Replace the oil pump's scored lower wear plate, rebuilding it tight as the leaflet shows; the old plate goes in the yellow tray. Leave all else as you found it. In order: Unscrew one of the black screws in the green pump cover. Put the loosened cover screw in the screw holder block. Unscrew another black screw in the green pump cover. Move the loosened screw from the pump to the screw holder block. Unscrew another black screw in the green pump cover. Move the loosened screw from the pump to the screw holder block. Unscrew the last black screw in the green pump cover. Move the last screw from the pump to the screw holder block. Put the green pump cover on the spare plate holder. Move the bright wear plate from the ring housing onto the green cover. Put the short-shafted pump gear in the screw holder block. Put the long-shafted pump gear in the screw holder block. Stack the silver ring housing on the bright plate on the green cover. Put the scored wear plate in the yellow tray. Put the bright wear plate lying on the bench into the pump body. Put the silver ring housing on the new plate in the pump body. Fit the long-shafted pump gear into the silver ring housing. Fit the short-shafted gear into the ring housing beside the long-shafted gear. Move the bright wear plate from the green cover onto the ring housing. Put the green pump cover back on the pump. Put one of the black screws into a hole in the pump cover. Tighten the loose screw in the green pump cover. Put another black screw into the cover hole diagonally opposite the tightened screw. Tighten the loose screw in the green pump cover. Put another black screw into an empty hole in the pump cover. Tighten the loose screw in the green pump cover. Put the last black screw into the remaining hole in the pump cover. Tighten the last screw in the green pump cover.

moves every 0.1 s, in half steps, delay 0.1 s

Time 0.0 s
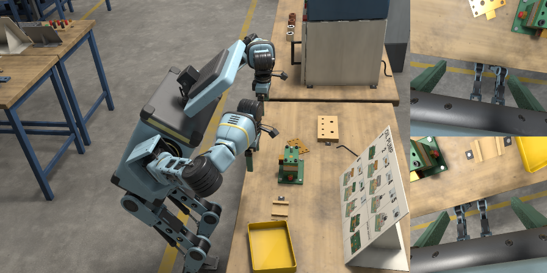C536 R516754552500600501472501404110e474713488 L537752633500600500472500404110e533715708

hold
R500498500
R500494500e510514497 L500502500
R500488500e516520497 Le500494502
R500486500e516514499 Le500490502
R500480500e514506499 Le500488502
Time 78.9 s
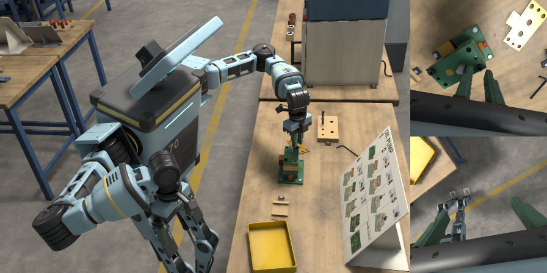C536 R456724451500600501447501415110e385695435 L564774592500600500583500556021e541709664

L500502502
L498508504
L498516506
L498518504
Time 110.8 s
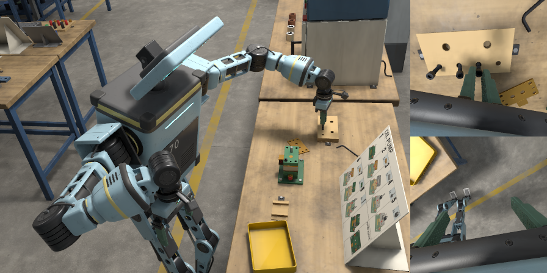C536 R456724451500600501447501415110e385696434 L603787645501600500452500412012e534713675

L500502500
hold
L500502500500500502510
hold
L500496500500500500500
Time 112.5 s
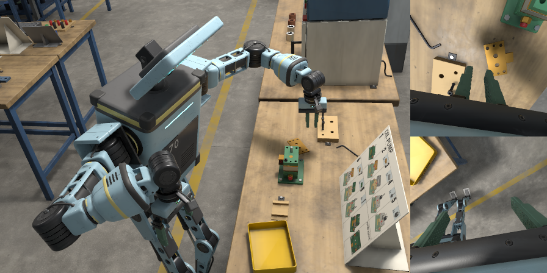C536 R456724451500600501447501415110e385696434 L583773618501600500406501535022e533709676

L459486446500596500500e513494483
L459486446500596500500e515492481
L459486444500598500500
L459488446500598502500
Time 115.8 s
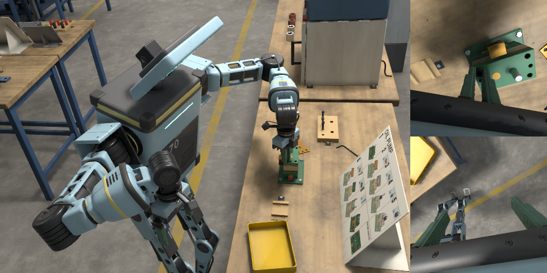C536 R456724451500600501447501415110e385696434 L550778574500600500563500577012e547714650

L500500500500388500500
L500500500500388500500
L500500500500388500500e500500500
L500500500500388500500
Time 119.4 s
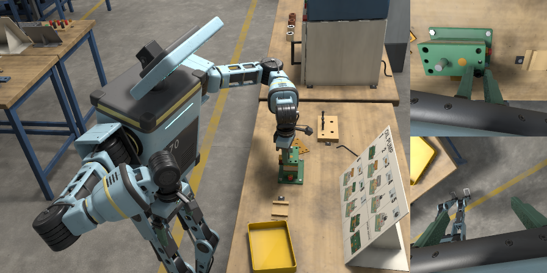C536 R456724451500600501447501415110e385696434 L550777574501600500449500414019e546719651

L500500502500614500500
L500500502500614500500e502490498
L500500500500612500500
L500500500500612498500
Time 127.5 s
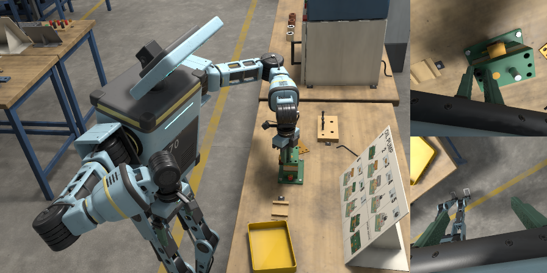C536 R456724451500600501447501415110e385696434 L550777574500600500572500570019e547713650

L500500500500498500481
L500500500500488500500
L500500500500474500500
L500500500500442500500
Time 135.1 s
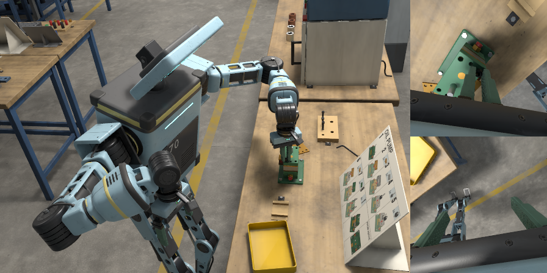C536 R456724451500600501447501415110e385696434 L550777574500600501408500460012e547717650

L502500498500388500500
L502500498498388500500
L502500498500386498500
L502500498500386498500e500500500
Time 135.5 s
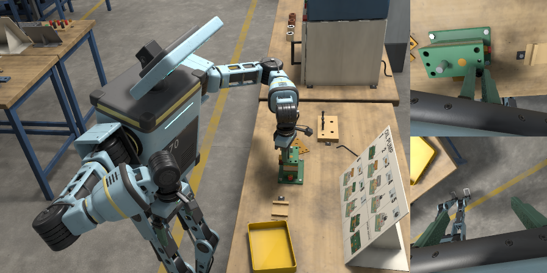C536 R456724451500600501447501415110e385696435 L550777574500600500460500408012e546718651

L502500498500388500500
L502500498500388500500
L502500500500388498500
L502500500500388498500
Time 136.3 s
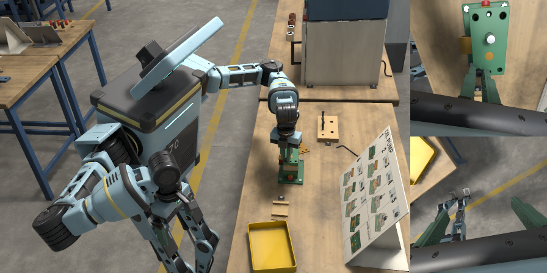C536 R456724451500600501447501415110e385696434 L550776574500600500589500454012e546720651

hold
L502500500500502500510
L502500500500510500507
L500500500500524500500
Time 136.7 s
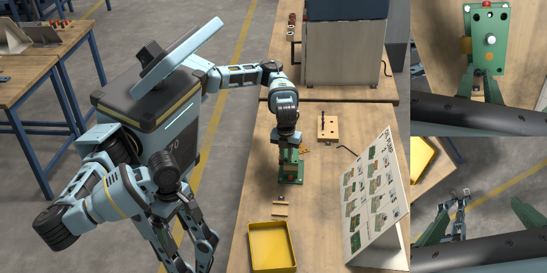C536 R456724451500600501447501415110e385696434 L551776574500600500589500453022e546720651

L498500500500556500500
L498500500500590500500
L500500500500608500500e500490500
L500500500500612500500
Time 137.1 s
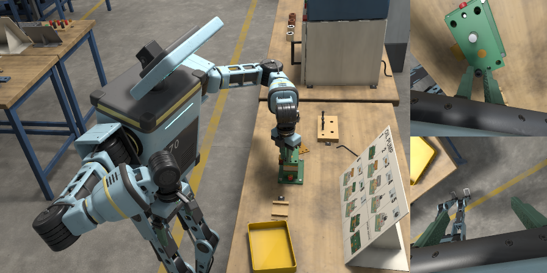C536 R456724451500600501447501415110e385696434 L550777574500600500555500416019e546720651

L500500500498612500500
L500502500500612500500
L500500500500612500500e504490498
L500500500500614500500
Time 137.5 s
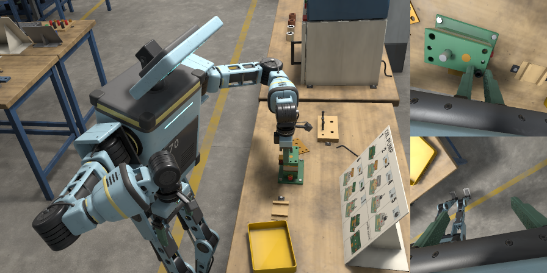C536 R456724451500600501447501415110e385695435 L550777574500600500463500407019e546718651

L500500500500612500500
L500498500500612500500
L500500500500612500500
L500500500500612500500e502490500
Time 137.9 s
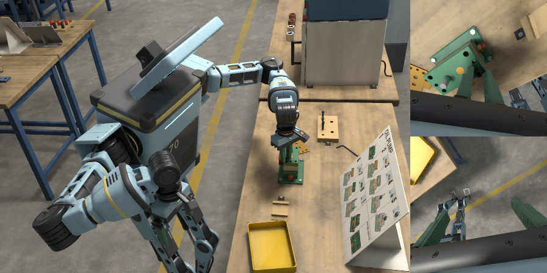C536 R456724451500600501447501415110e385696434 L550776574500600500410500457019e547718651

L500500500500612500500
L500500500500612500500
L500500500500612500500
L500500500500614500500e500490500
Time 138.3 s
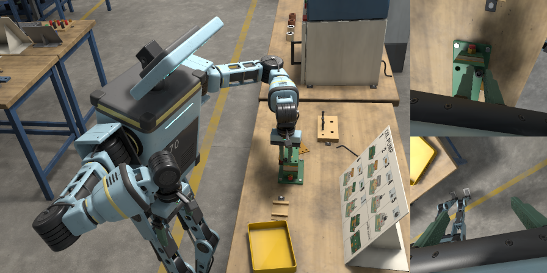C536 R456724451500600501447501415110e385696434 L550776574500600500408500540019e547716651

L500500500500614500500
L502500500500612500500
L500502500500612500500
L500500500498612500500e502492502
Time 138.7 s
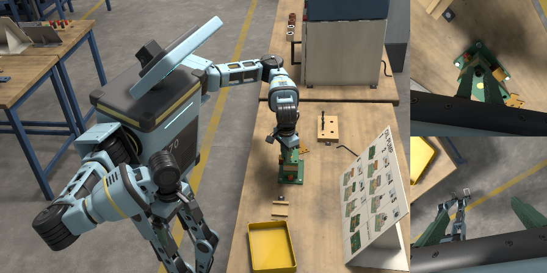C536 R456725451500600501447501415110e385695435 L550777574500600500481500598019e547715650

L500500500498612500500
L500500500500612500500
L500498500500610498500
L500500500500578500500
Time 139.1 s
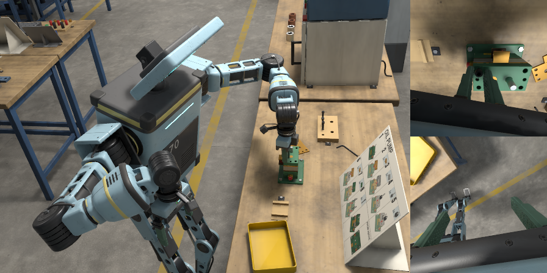C536 R456724451500600501447501415110e385696434 L550777574500600500552500585019e547714650

L500500500500534500500
hold
hold
L500500502500488500481e500492500
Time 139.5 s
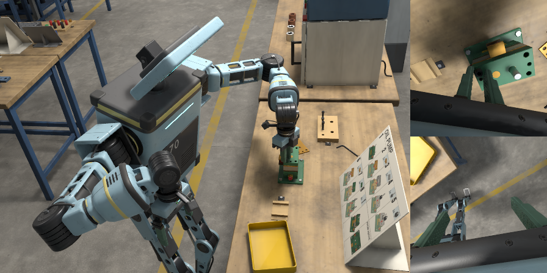C536 R456724451500600501447501415110e385696434 L550776574500600500572500569019e547714650

L500500502500470500500
L500498500500436500500
L502498500500406500500
L502498500500392500500
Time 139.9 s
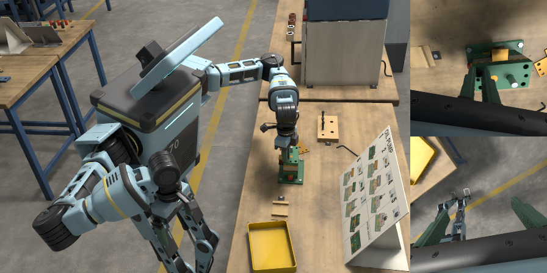C536 R456724450500600501447501415110e385696434 L550777574500600500544500590012e547714650

L502498500500388500500
L502498500500388500500e500500500
L500498500500390500500
L500498500500390500500
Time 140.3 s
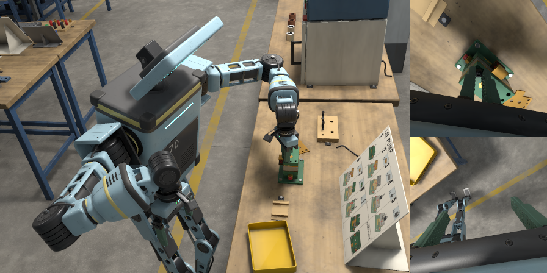C536 R456724451500600501447501415110e385696434 L550777574500600500462500593012e547715651

L500498500500388500500
L502498500500388500500e500500498
L502498500500390500500
L502498500500390500500
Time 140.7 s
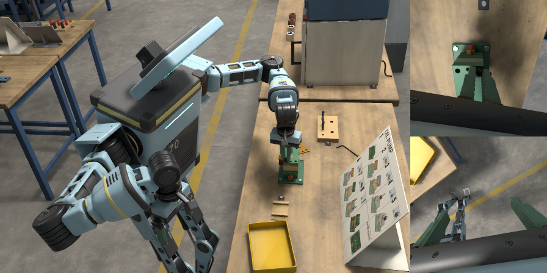C536 R456724451500600501447501415110e385696434 L550776574500600500406500533012e547716651

L500498500500388500500
L500498498500388500500
L502498498500390500500e500500498
L502498500500390500500
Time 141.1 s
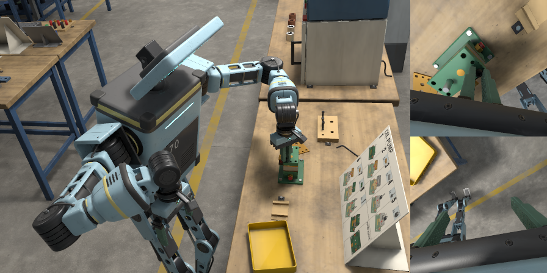C536 R456724451500600501447501415110e385696434 L550776574501600500412501452012e546718651

L502498500500388500500
L502498500500388500500
L502498498500388500500e500502500
L502498498500390500500
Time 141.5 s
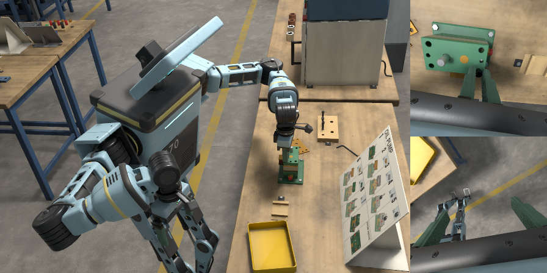C536 R456724451500600501447501415110e385695435 L550776574500600500489500401012e546719651

L502498500500390500500
L502498500500388500500
L502498500500396500500e500502500
L500500498500436500500
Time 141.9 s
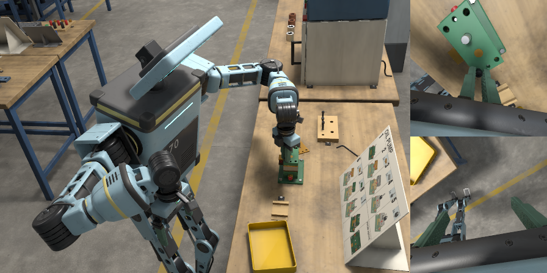C536 R456724451500600501447501415110e385695435 L550776574500600500558500419012e546720651

L500498500500478498500
L500496500
L500496500500500500500
hold
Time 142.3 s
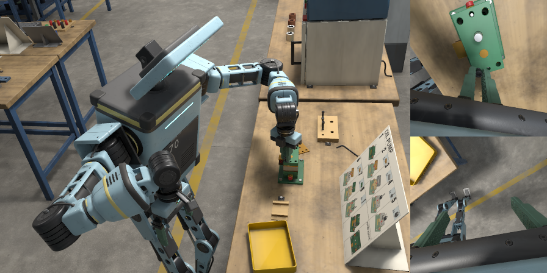C536 R456724451500600501447501415110e385696434 L550776574501600500572499431012e546720651

hold
L500478500
L500458500
L500448500
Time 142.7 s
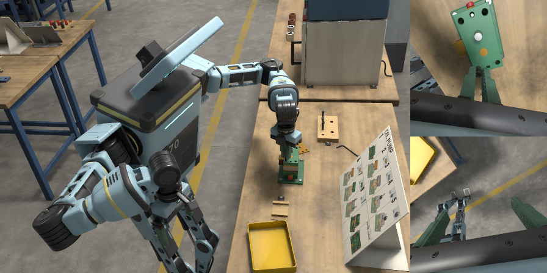C536 R456724451500600501447501415110e385696434 L551772574501600500572499431012e546719651

L500446502500502500500
L511436513500510500500
L524432529500522500500
L541444548500548500500
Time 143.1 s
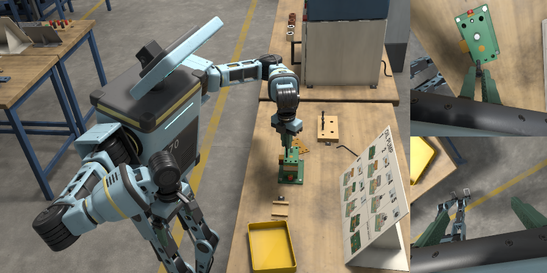C536 R456724450500600501447501415110e385696435 L553757577501600500566499425012e546713653

L552462561500572500500e481476547
L554486565500582500500e477484550
L554508565500584500500e477494546
L554520563500584500500
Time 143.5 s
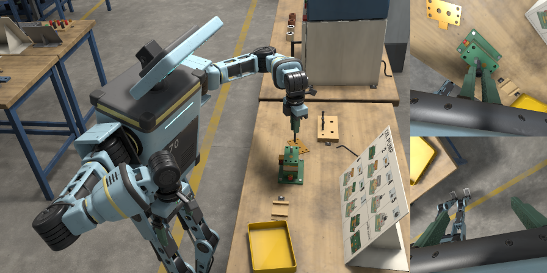C536 R456724451500600501447501415110e385695435 L563753589500600499522499402012e542710661

L552524561500584500500
L552524559500584498500
L552526561500584498500
L552526561500584498500
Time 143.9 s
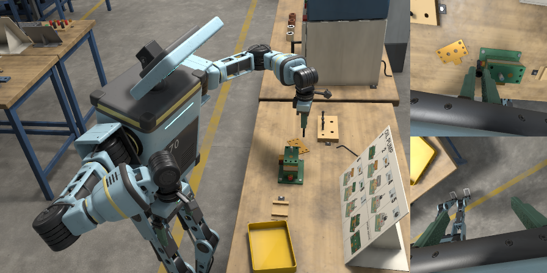C536 R456724451500600501447501415110e385696434 L576759605500600500452500412012e537710671

L552528559500584498500
L552528559500584498500
L552526561500584498500
L552526561500584498500e493496508
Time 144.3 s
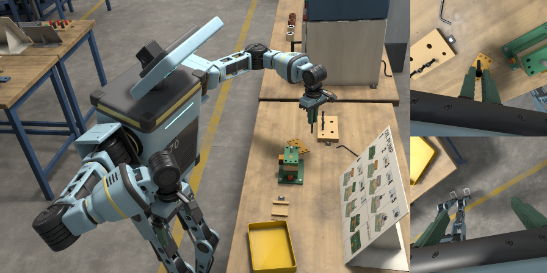C536 R456724451500600501447501415110e385696434 L587765618500600500409500458012e534711674

L552528561500582498500
L552530559500576498500
L550538559500566498500
L541536544500544498500
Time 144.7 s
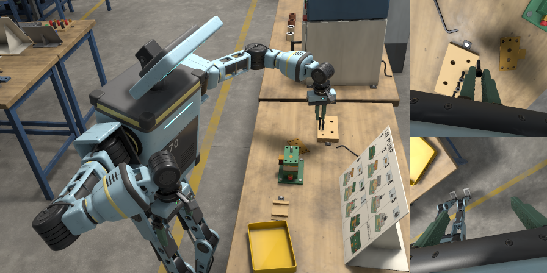C536 R456725451500600501447501415110e384695435 L598772632500600499401500513012e534712674

L524534527500520498500
L509522511
L502508502
hold
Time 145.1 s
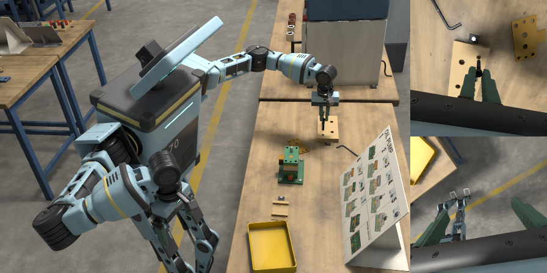C536 R456724451500600501447501415110e384695435 L601777636500600499402500522012e534713673

hold
L498506498504500500500
L498514496506500500500
L498522496
L500526498
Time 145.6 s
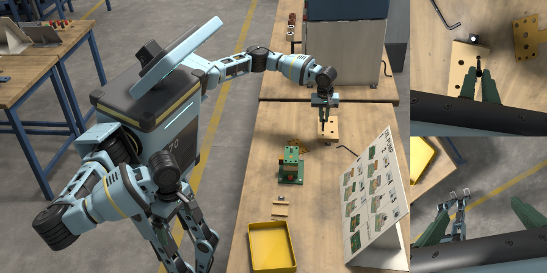C536 R456724451500600501447501415110e384695435 L601779635500600502402500522012e535714673

L500530500
L500530502
L502526502
L500522500
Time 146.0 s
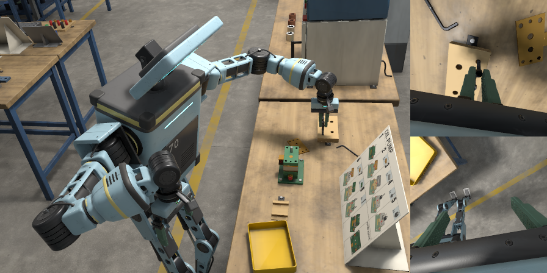C536 R456724451500600501447501415110e384695435 L601785635500600502402500522012e535716672

hold
hold
L500502500
hold
L500502500500500500540
